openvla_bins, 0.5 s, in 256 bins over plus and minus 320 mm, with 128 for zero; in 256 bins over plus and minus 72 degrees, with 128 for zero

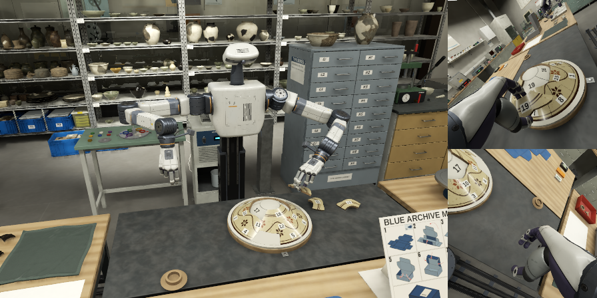R -215 118 1329, -6 73 69, 18 68 -71, 49, tips 15 15 124, 24 79 125, 6 79 125, -10 40 66, -22 39 59. L 346 168 1384, -23 95 23, 69 -1 72, 43, tips 15 -16 124, 24 -74 125, 6 -75 126, -10 -43 56, -22 -42 51. Base. Camera 849, -2 -92 -40

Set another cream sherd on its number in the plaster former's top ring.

128 128 128 128 128 128 129 128 128 128 128 128 128 128 128 128 128 128 128 128 128 128 102 135 115 121 138 141 75 128 128 128 128 128 128 128 128 128 128 128 128 128 128 128 128 128 128
